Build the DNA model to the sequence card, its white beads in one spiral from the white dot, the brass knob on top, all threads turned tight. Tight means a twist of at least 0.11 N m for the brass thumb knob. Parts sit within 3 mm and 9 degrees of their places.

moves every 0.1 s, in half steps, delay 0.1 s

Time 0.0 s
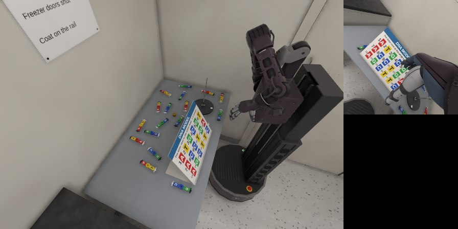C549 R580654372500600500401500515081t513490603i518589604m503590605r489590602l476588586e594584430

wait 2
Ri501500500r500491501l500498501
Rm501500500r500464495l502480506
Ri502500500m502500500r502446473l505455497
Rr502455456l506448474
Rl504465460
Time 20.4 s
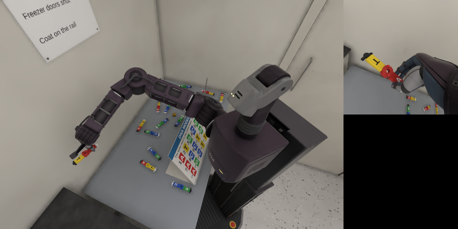C549 R402658340500600500420500561014t513520605i520546606m505546605r491536547l482535543e463597377

R504500501
hold
hold
hold
Rt501521494i498491497
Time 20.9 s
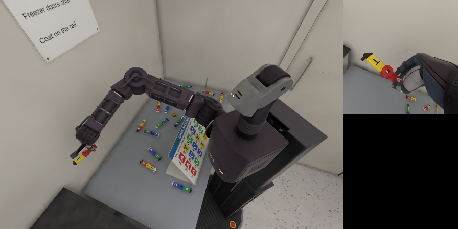C549 R402658340500600500420500561014t513520605i520546606m505546605r491536547l482535543e463597377

B499500496
B499500489
B498500481
B497501473
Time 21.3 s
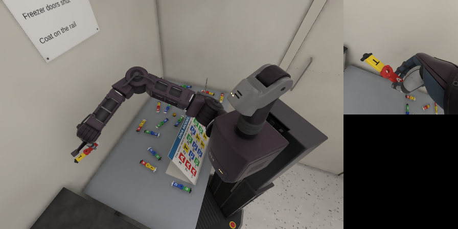C549 R402658344500600500422500562014t513520605i521546606m505546605r491536547l482535543e464597378

B495501466
B494501458
B494501452
B493501445
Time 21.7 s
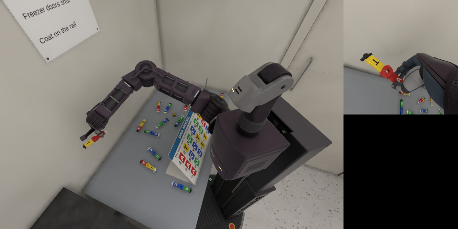C549 R408658362500600500429500570014t513520605i521546606m505546605r491536547l482535543e472597389

B492501439
B492502435
B491502430
B490502426
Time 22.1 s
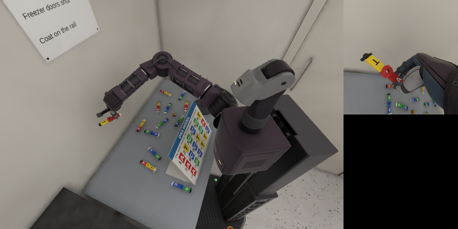C549 R421658391500600500443500582014t513520605i521546606m505546605r491536547l482535543e488597405

B490502421
B490502419
B490502418
R501498496 B489502415
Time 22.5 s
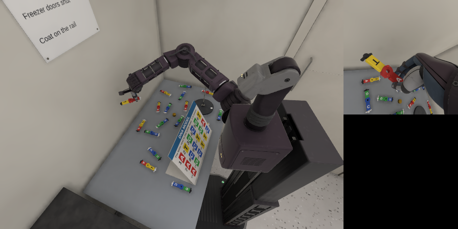C549 R445658424500600500464500593014t513520605i521546606m505546605r491536547l482535543e513597421

B489503415
B489503416
B490502417
Rt500521493 B490502419
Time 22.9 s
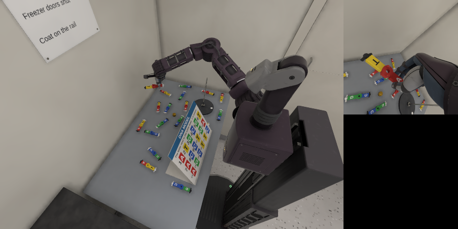C549 R479658452500600500489500599014t513520605i521546606m505546605r491536547l482535543e544597432

B490502421
B490502425
B491502430
B492502433
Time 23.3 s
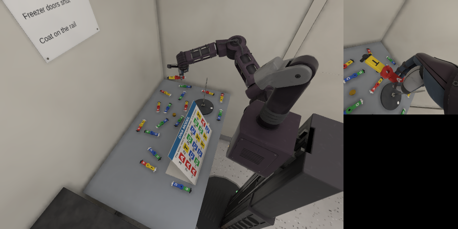C549 R515658469500600500512500599014t512520604i521546606m505546605r491536547l482535543e574597435

B493501439
B493501446
B493501451
B495501458
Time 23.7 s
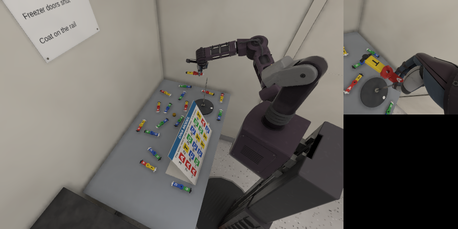C549 R544658476500600500529500596014t512520604i521546606m505546605r491536547l482535543e597597432

B496501465
B496501472
B497500481
B499500489
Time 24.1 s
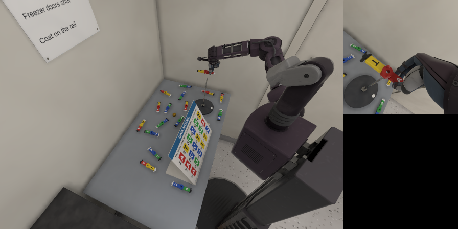C549 R561658478500600500539500592014t512520604i521546606m505546605r491536547l482535543e611597428

hold
hold
hold
hold
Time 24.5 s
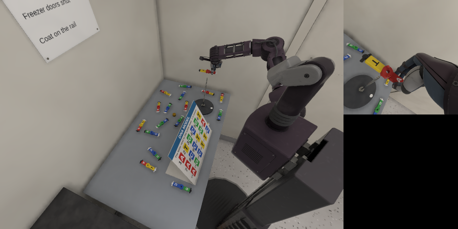C549 R563658478500600500540500592014t512520604i521546606m505546605r491536547l482535543e613597427

hold
R499514497
R498532496
R498542496500498500500t502521493
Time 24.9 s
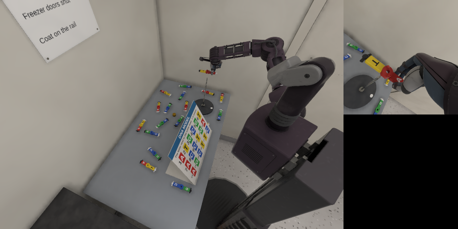C549 R563660478500600500540500592014t512520604i521546606m505546605r491536547l482535543e613597428

R498540496
R498526496
hold
hold
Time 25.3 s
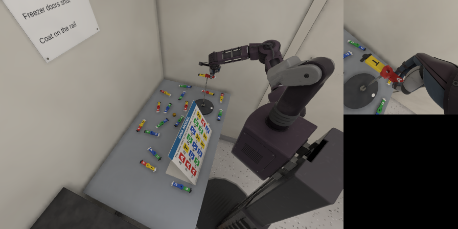C549 R562667478500600500539500592014t512520604i521546606m505546605r491536547l482535543e612601429

hold
R504502500500502500500
R509504505500506500500
R508508502
R503510499
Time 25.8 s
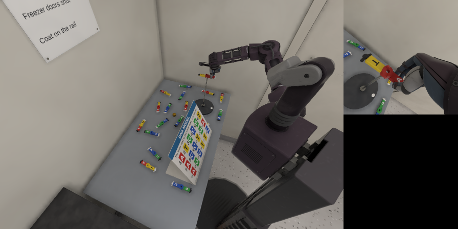C549 R563668479500600500541500591014t512520604i521546606m505546605r491536547l482535543e612602429

R499512497
R499514497
R499516497
R499518497
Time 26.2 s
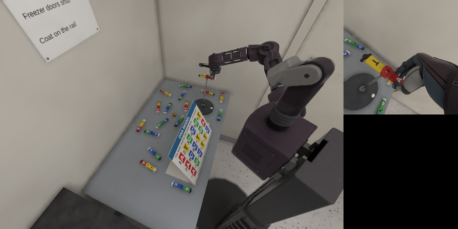C549 R564670479500600500541500591014t512520604i521546606m505546605r491536547l482535543e612603429

R499518497
R500518496
hold
hold
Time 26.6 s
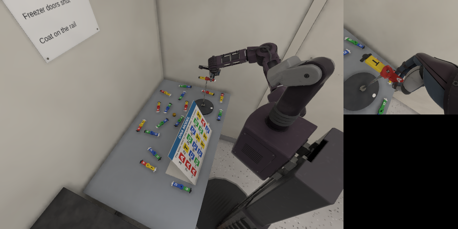C549 R564674479500600500541500591014t512520604i521546606m505546605r491536547l482535543e611605430

R499498497t503521494
hold
hold
R499514497e493500500
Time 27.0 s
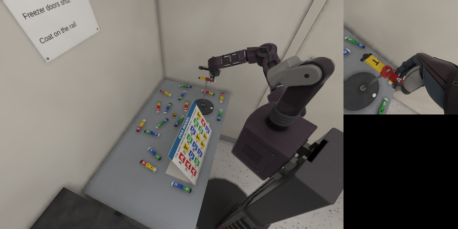C549 R564675479500600500541500591014t513520604i521546606m505546605r491536547l482535543e611605430

R498532499
R498556499
R499574497
R499586497
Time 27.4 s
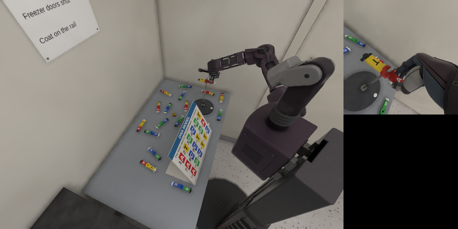C549 R564681479500600500541500591014t513520604i521546606m505546605r491536547l482535543e609608430

R499588497e487562506
R499588497
R499588497
R499586497e485570498
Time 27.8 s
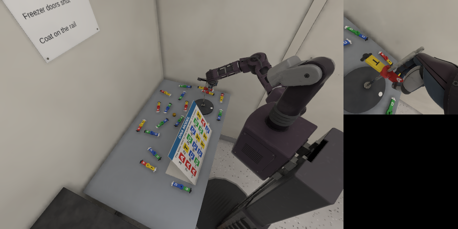C549 R564699479500600500541500591014t513520604i521546606m505546605r491536547l482535543e606619432

R499586497
R501588498e485576491
R499586497e480576488
R501588498e473572483
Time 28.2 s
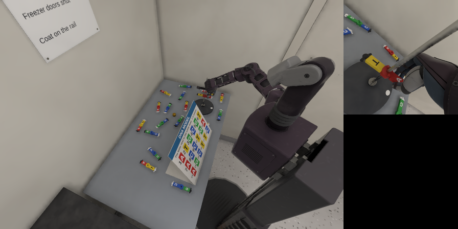C549 R563716479500600499541500591014t513520604i521546606m505546605r491536547l482535543e602633430

R501584498
R499568497
R499546497502502501500
R501528498
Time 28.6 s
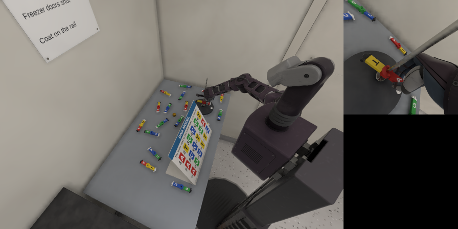C549 R563733479500600499541500591014t513520604i521546606m505546605r491536547l482535543e597646427

R499518497
R499508497
R499502497
hold
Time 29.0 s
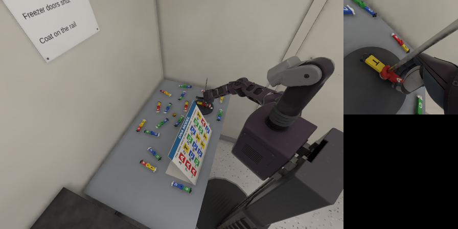C549 R564738479500600500542500591014t513520604i521546606m505546605r491536547l482535543e594650425

hold
Rt501511497i499496498m500494497
Rt500499500i500499500m500499500
Rt500498500i500502500m500502500
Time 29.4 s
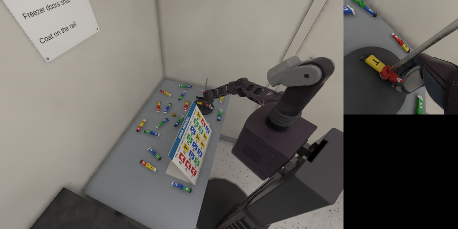C549 R564738479500600500542500591015t513519604i521546606m505546605r491536547l482535543e594650425

Rt500496500i500504500m500504500
Rt500492500i501514499m500514499r500500501l500500501
Rt500488500i499516499m500519500r501497503l501498503
Rt500494500i499516499m500515500r500499504l501498504
